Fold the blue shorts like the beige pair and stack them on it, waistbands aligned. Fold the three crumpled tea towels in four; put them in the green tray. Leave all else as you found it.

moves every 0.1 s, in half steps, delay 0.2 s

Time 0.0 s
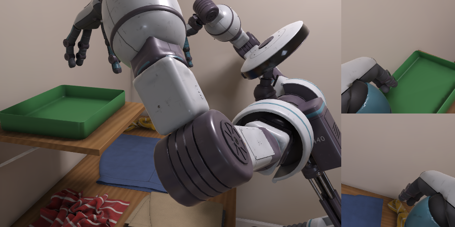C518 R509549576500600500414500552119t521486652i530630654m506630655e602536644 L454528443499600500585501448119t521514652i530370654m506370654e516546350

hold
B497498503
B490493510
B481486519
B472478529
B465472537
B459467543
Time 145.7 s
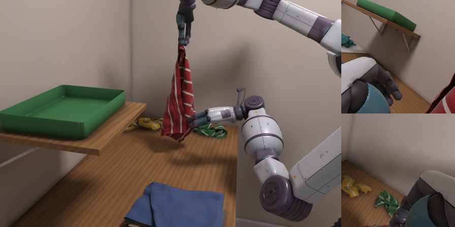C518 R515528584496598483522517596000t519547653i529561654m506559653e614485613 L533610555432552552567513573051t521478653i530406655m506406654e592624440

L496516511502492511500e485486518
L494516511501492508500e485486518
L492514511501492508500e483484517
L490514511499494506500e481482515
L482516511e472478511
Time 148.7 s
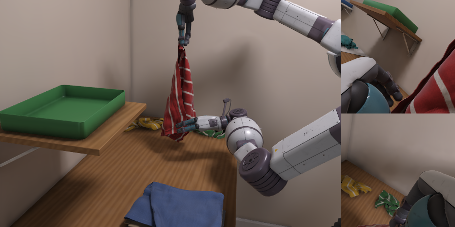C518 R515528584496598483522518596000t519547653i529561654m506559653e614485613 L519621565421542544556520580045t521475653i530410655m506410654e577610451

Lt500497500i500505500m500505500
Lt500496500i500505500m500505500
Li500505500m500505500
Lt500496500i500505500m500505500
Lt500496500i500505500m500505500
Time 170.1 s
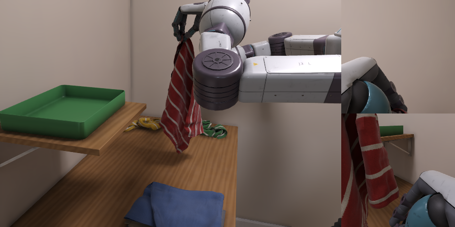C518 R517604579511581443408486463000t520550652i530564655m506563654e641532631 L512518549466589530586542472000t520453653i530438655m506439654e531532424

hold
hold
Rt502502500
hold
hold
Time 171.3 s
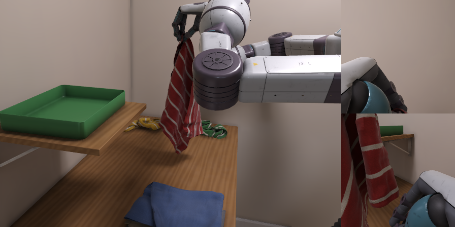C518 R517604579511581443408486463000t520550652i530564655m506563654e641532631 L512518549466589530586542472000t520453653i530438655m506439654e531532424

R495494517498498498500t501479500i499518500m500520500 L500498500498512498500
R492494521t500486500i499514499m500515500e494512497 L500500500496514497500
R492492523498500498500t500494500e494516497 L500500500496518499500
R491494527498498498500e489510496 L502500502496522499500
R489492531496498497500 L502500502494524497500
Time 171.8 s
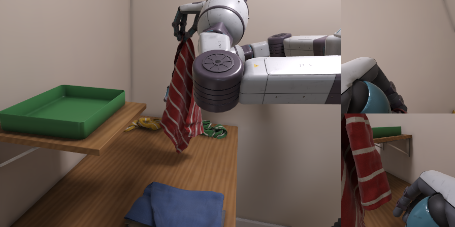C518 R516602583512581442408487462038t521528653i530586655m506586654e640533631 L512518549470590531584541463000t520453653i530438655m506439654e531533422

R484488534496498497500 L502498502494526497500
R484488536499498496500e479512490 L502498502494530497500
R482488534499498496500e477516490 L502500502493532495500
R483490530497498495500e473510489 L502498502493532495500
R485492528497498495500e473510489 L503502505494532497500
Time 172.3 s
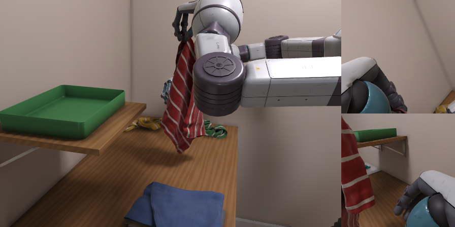C518 R513599592516579441409489461044t521526653i530590655m506590654e636535629 L513518550479593532572536441000t520453653i530438655m506439654e530534417

R484488526498498498500e475514490 L503498505494532497500
R486490524498498498500e473514489 L501498504492532497500
R486492520497498495500 L501500504492532497500
R487492516497498495500 L503498505494532497500
R487492514499498496500 L503500505493532495500
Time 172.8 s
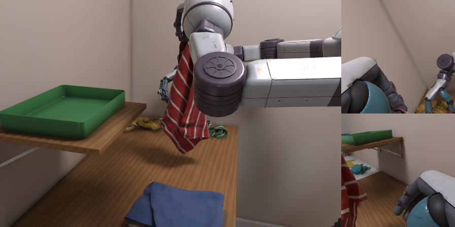C518 R509597599519577439409490460044t521526653i530590655m506590654e629539626 L514518551491595529552530420000t520453653i530438655m506439654e530533416

R490492511498498498500 L503500507493532495500
R492492509498498498500 L503498507494532497500
R495496505497498495500e483512491 L503500507494530499500e501490518
R498494502497498495500e485516491 L505498507492530499500i499511496
R498496500497498495500 L505498507492532501500
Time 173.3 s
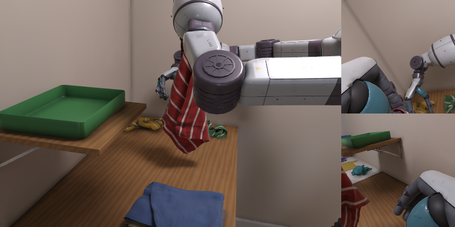C518 R506595602522575437409492458044t521526653i530590655m506590654e623539624 L516518552502597525527523407000t520453653i530438655m506439654e530533419

R496494497497498495500 L505500507493532503500
R495496493497498495500 L505500507495532503500
R493496491497498495500 L507500507495532503500
R492496487497498495500 L505500507495532505500
R490496484495498495500 L507500507493532505500
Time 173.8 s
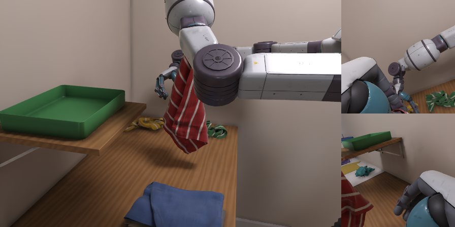C518 R505593602527572435410495457044t521526653i530590655m506590654e620541621 L517518554506598518498518402000t520454653i530439654m506439654e531530426

R489496484 L507498507493532505500
R487496482496500497500 L507498509493532505500
R486496477497500495500e484514489 L507500509493532505500
R484498475495498495500e480518485 L507500509493532505500
R484500473495498495500 L507500509495532505500
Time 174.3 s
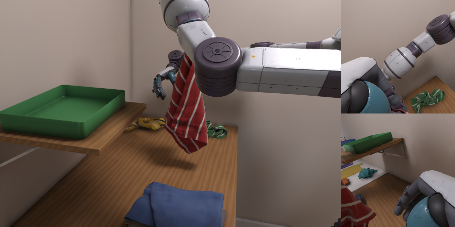C518 R503592597530568433410496456044t521526653i530590655m506590654e616542619 L519518556505599511468512406000t520454653i530439654m506439654e532527436

R480498472497498495500 L507498509495532505500
R480496472497500495500 L507498509493530505500
R483498471496500497500 L509500508493528505500e511464532
R486500475496498497500 L507502507495526503500e507456519
R486498477496498497500 L505498505495522503500e506452511
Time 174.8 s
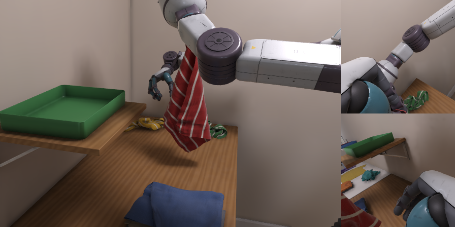C518 R498591590534564431411499455044t521526653i530590655m506590654e610545615 L521518558503600505442506419000t520454653i530439654m506439654e535522447

R488502478 L503502505495518503500e506462513
R489502480498500498500 L503500505498516502500e506470513
R490500486 L503498505498512502500
R492500488498500498500 L504498503498510502500e505478507
R495500493
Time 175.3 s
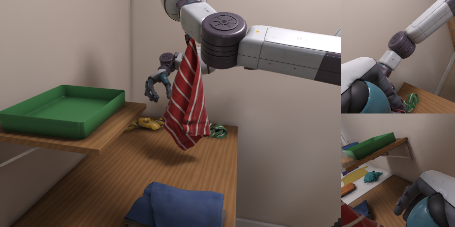C518 R495591584536562430411500454044t521526653i530590655m506590654e606545612 L522518559501600501428501430000t520454653i530439654m506439654e536512451

hold
hold
hold
L500500502
hold
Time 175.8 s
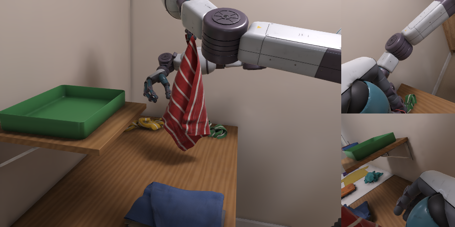C518 R494591583536561430411500454044t521526653i530590655m506590654e604546611 L523518559500600500426500433000t520454653i530439654m506439654e537509452

hold
R502502500
hold
hold
hold
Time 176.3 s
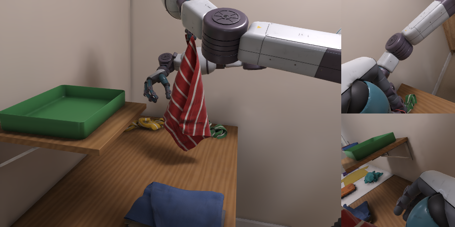C518 R494591583536561430411500455044t521526653i530590655m506590654e604546611 L523518559500600500426500433000t520454653i530439654m506439654e537509452

hold
hold
hold
hold
hold
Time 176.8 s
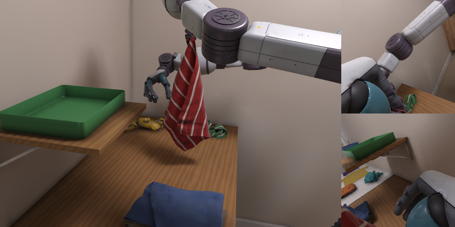C518 R494591583536561430411500455044t521526653i530590655m506590654e604546611 L523518559500600500426500433000t520454653i530439654m506439654e537509452

hold
hold
hold
hold
hold
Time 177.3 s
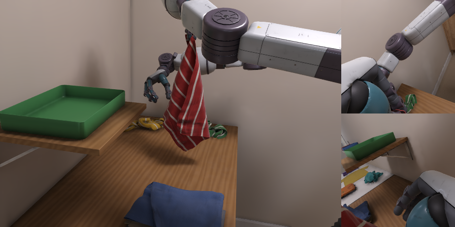C518 R494591583536561430411500454044t521526653i530590655m506590654e604546611 L523518559500600500426500433000t520454653i530439654m506439654e537509452

hold
hold
hold
hold
hold
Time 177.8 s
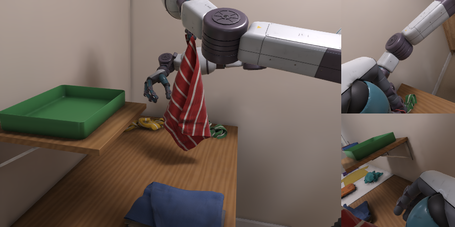C518 R494591583536561430411500454044t521526653i530590655m506590654e604546611 L523518559500600500426500433000t520454653i530439654m506439654e537509452

hold
hold
hold
hold
hold
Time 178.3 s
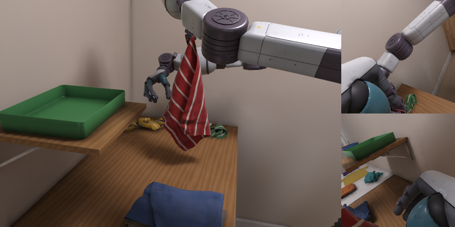C518 R494591583536561430411500454044t521526653i530590655m506590654e604546611 L523518559500600500426500433000t520454653i530439654m506439654e537509452

hold
hold
hold
hold
hold
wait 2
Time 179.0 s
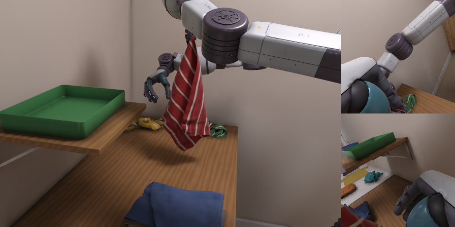C518 R494591583536561430411500454044t521526653i530590655m506590654e604546611 L523518559500600500426500433000t520454653i530439654m506439654e537509452

hold
hold
hold
hold
hold
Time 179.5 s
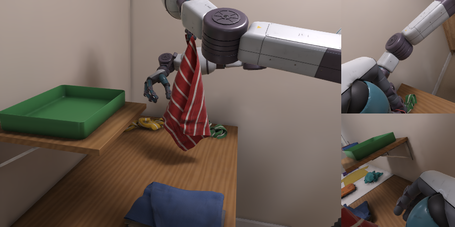C518 R494591583536561430411500454044t521526653i530590655m506590654e604546611 L523518559500600500426500433000t520454653i530439654m506439654e537509452

hold
hold
hold
hold
hold
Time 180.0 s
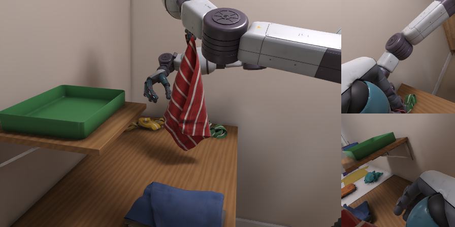C518 R494591583536561430411500454044t521526653i530590655m506590654e604546611 L523518559500600500426500433000t520454653i530439654m506439654e537509452

hold
hold
hold
hold
hold
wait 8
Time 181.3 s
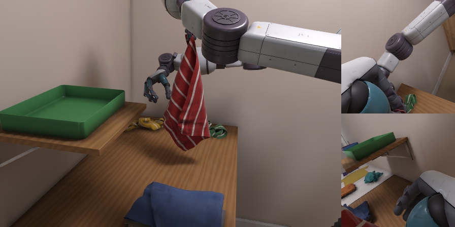C518 R494591583536561430411500454044t521526653i530590655m506590654e604546611 L523518559500600500426500433000t520454653i530439654m506439654e537509452

hold
hold
hold
hold
hold
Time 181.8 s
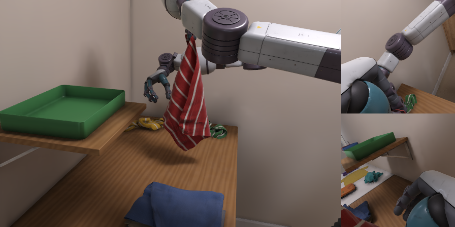C518 R494591583536561430411500454044t521526653i530590655m506590654e604546611 L523518559500600500426500433000t520454653i530439654m506439654e537509452

hold
hold
hold
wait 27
L500500498500504502500e500490498
L500502498500506502500e500482498
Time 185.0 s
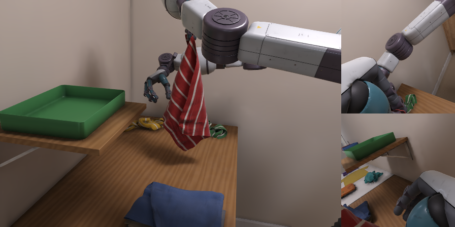C518 R494591583536561430411500454044t521526653i530590655m506590654e604546611 L523518559500600500426500433000t520454653i530439654m506439654e537509452

L500500498498510502500e504480501
L500502498498512502500e505482505
L502502498500514502500
R500498500 L503500496500516502500e505480507
L501502494497520504500e509470510
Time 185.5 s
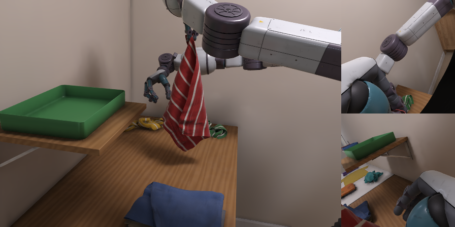C518 R494591583536561430411500454044t521526653i530590655m506590654e604546611 L523518559499600499421499439000t520454653i530439654m506439654e537506452

L501502494497524504500e510464512
L503504494497526504500e512466514
L501506494497526504500e512468514
L501502496497524504500e514466514
L501502494497524504500e514468514
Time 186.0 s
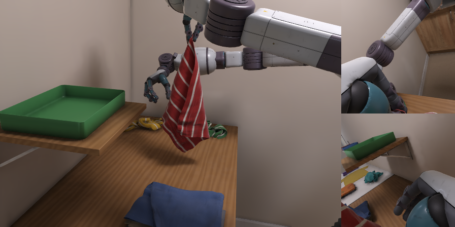C518 R494592583536561430411500454044t521526653i530590655m506590654e605546611 L523519557496600499411496454000t519454653i530439654m506439654e539499454

L503502494497526506500e516470515
L501502494497526506500e518466515
L501504494497526504500e518468515
L501504494497526504500e516474513
L501502494497526506500e516474513
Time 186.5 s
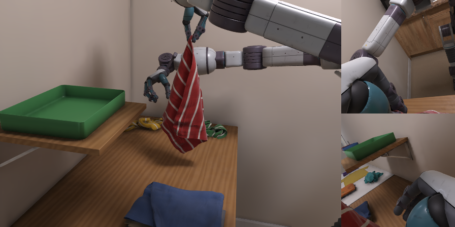C518 R494591583536561430411500454044t521526653i530590655m506590654e605546611 L523520556491600499403491479000t519453653i530439654m506439654e543490458

L501502494497526506500
L503502492499524504500
L503506492499524504500
L499504492499526504500e507492505
L501502494501526504500
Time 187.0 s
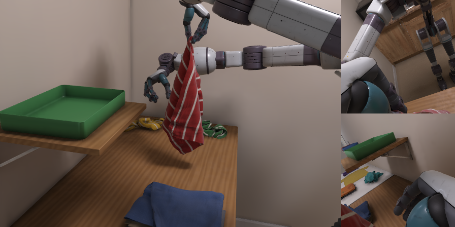C518 R494591583536561430411500454044t521526653i530590655m506590654e605546611 L524521554487599500401487502000t519453653i530439654m506439654e546486461

L501502494501526504500
L501504492501526504500
L501504492501526504500
L499504492501524504500e505482497
L501504494499524504500e511474498
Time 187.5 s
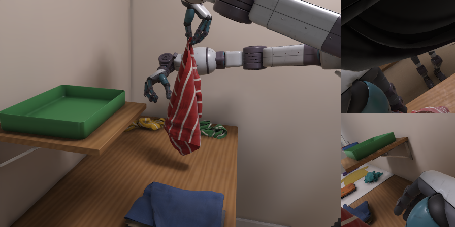C518 R494591583536561430411500454044t521526653i530590655m506590654e605546611 L524522553484599505405483525000t519453653i530439654m506439654e547485462

L501500492499526504500
L503504492501526504500
L499502494501524504500e501490492
L499502494501520504500
L501502494499518504500
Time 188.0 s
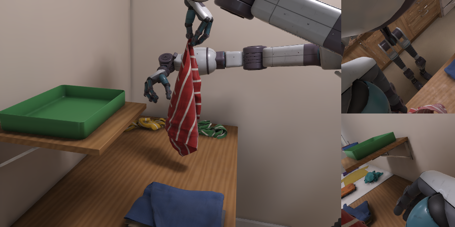C518 R494591583536561430411500455044t521526653i530590655m506590654e605546611 L524523551482598511414479546000t519453653i530439654m506439654e547482460

L501502496500516502500
L500500498500514502500
L500502498502510502500
L500500498502506502500
L498500498500504500500
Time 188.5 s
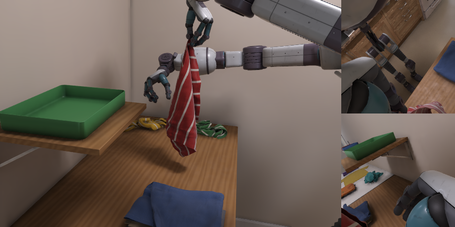C518 R494591583536561430411500454044t521526653i530590655m506590654e605546611 L524523550481597514422477559000t519453653i530439654m506439654e547480459

hold
L500500500
hold
hold
hold
hold
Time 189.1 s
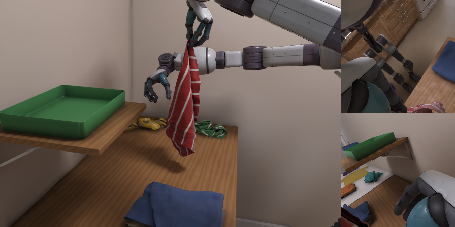C518 R494591583536561430411500455044t521526653i530590655m506590654e605546611 L524523550481597514424476560000t519453653i530439654m506439654e547480459

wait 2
R497500495500498500500
R492502488500496500500
R487504480498494500500
R486506475498494498500
R483510467496492497500e464518463
R482510462496490497500e456518458
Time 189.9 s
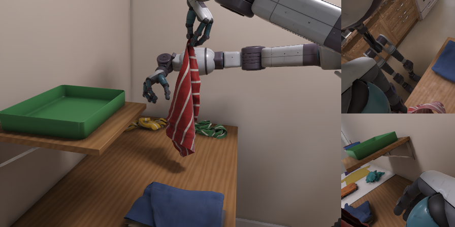C518 R493592581538561430412500452044t521526653i530590655m506590654e602546609 L524523550481597514424476560000t519453653i530439654m506439654e547480459

R483514457496488497500
R485514457496486497500
R487514457495486495500
R491512460495486495500
R494516463496486497500
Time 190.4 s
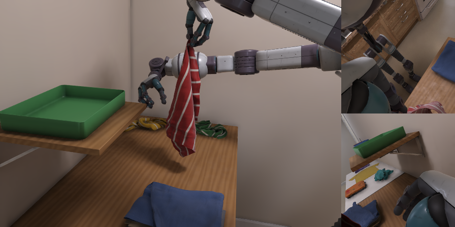C518 R489594572545558432416500445044t521526653i530590655m506590654e591550599 L524523550481597514424476560000t519453653i530439654m506439654e547480459

R496516463496486497500
R500516465496488497500
R503516468497488495500
R506518475496488497500
R508518475496488497500
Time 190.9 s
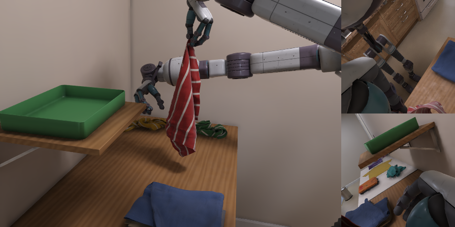C518 R488598561556553436424500435044t521526653i530590655m506590654e581552586 L524523550481597514424476560000t519453653i530439654m506439654e547480459

R514520476
R520518475
R526520480e544518552
R528518478e543514548
R528522476
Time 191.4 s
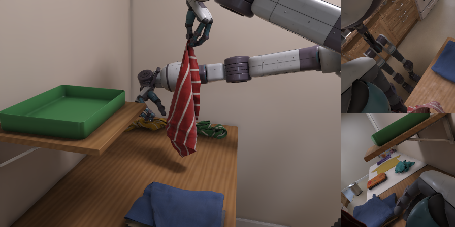C518 R491603554561550439430500429044t521526653i530590655m506590654e580556583 L523523549481597515424476560000t519453653i530439654m506439654e547480459

R527520474
R522520475
R520518479
R517512483
R516512487
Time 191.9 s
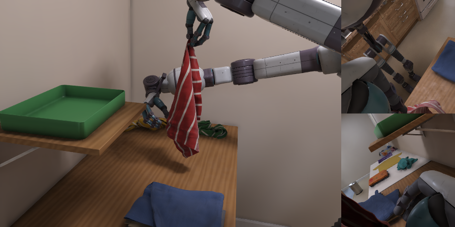C518 R498609548561550439430500429044t521526653i530590655m506590654e590560593 L524523550481597514424476560000t519453653i530439654m506439654e547480459

R512510490
R508506491
hold
hold
hold
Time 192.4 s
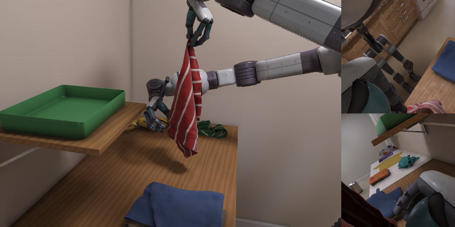C518 R502611544561550439429500429044t521526653i530590655m506590654e594563596 L524523550481597514424476560000t519453653i530439654m506439654e547480459

hold
hold
hold
hold
hold
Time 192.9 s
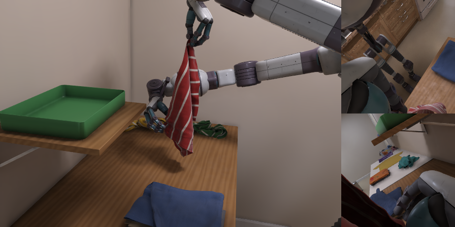C518 R502611544561550439429500429044t521526653i530590655m506590654e594563596 L524523550481597514424476560000t519453653i530439654m506439654e547480459

hold
hold
hold
hold
hold
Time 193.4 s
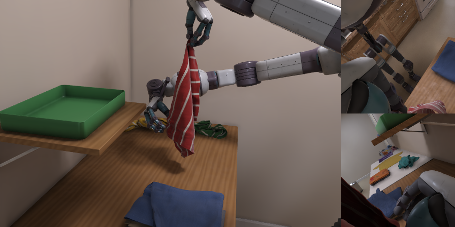C518 R502611544561550439429500429044t521526653i530590655m506590654e594563596 L524523550481597514424476560000t519453653i530439654m506439654e547480459

hold
hold
hold
hold
hold
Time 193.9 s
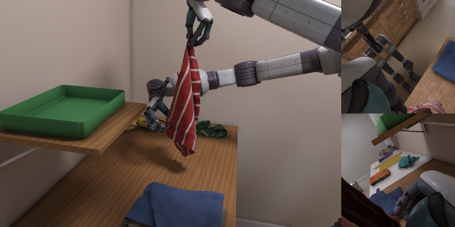C518 R502611544561550439429500429044t521526653i530590655m506590654e594563596 L524523550481597514424476560000t519453653i530439654m506439654e547480459

Rt500501500i500499500
Rt500505500i500496500m500496500
R500502500t500506500i500495500m500495500
Ri500494500m500495500
Rt500504500i500494500m500495500
Rt500504500i500494500m500495500
Rt500504500i500494500m500495500
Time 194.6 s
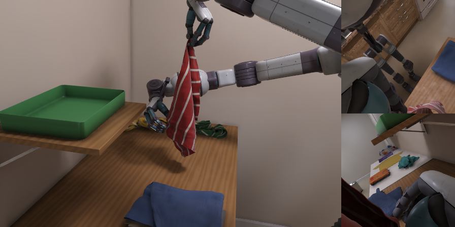C518 R502612544561550439429500429032t521532653i530584655m506585654e594563596 L524523550481597514424476560000t519453653i530439654m506439654e547480459

Rt500504500i500494500m500495500
Rt500504500i500494500m500495500
Rt500504500i500494500m500495500
Rt500505500i500494500m500495500
Rt500505500i500494500m500495500
